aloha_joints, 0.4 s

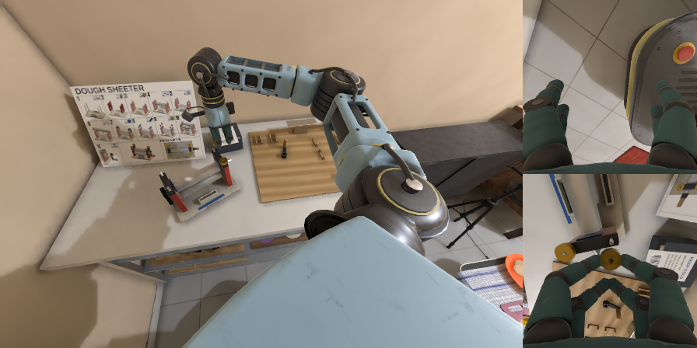R joints 91 53 -85 90 -89 96 -122, 515 -273 970, 0 0 -100, 94 -34 0, 18, tips 18 -16 130, 19 19 131, -19 4 131, -19 -6 131. L joints -13 22 -45 42 -163 18 -57, 93 290 373, 0 0 -100, 0 -100 0, 112, tips 19 66 131, 19 -66 131, -19 -66 131, -19 66 131. Torso joints 661. Base. Head -44 52. Camera 107 -53 1355, 44 -43 -78, -70 -72 0
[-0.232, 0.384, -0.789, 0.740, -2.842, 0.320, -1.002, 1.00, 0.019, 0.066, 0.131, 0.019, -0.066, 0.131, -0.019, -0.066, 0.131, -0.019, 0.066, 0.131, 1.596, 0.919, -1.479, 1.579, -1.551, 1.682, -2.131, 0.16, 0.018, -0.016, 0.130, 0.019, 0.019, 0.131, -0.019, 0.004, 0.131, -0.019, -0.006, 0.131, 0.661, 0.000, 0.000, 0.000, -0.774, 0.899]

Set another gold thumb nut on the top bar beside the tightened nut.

[-0.232, 0.384, -0.790, 0.740, -2.841, 0.319, -1.003, 1.00, 0.019, 0.066, 0.131, 0.019, -0.066, 0.131, -0.019, -0.066, 0.131, -0.019, 0.066, 0.131, 1.601, 0.900, -1.474, 1.558, -1.549, 1.684, -2.164, 0.03, 0.018, 0.004, 0.120, 0.019, -0.015, 0.112, -0.019, -0.029, 0.106, -0.019, 0.027, 0.106, 0.662, 0.000, 0.000, 0.000, -0.774, 0.899]
